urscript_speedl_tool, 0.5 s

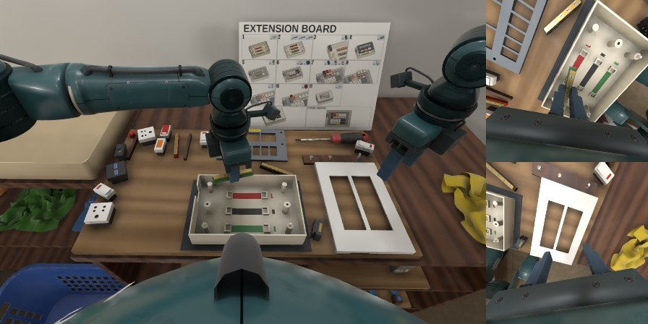R 293 343 291, 1 100 0, 87 -1 49, 60. L -21 401 319, 0 100 0, 26 0 -97, 11. Base. Head 0 49. Camera 505, 0 75 66, 100 0 0

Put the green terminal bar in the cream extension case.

speedl(in_tool([0.000, 0.000, 0.000, 0.00, 0.00, 0.00]), a=5) # right
rq_move(116) # right
speedl(in_tool([0.028, 0.172, 0.038, 0.01, 0.00, 0.45]), a=5) # left
rq_move(255) # left
set_base([0.000, 0.000, 0.000])
set_head([0.00, 0.00])
